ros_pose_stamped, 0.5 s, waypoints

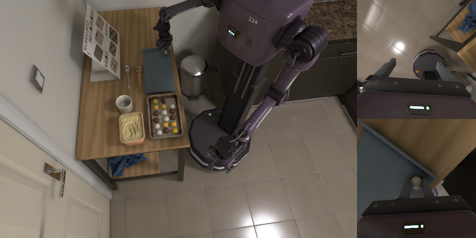R 75 -562 823, 0 0 -100, -99 -10 0, 29. L 423 239 911, 0 0 -100, 0 -100 0, 110. Base. Camera 824 379 2014, -33 -36 -87, -74 68 1
right_pose: {position: {x: 0.0753, y: -0.5618, z: 0.8234}, orientation: {x: -0.742, y: 0.671, z: 0.002, w: 0.000}}
right_gripper: {position: 0.0290}
left_pose: {position: {x: 0.4231, y: 0.2394, z: 0.9114}, orientation: {x: -1.000, y: -0.001, z: 0.002, w: 0.002}}
left_gripper: {position: 0.1100}
base: {forward: 0.0000, left: 0.0000, turn_left: 0.000}

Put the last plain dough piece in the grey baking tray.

right_pose: {position: {x: 0.0812, y: -0.5524, z: 0.8613}, orientation: {x: -0.742, y: 0.671, z: -0.006, w: 0.003}}
right_gripper: {position: 0.0252}
left_pose: {position: {x: 0.4231, y: 0.2393, z: 0.9115}, orientation: {x: -1.000, y: -0.001, z: 0.002, w: 0.002}}
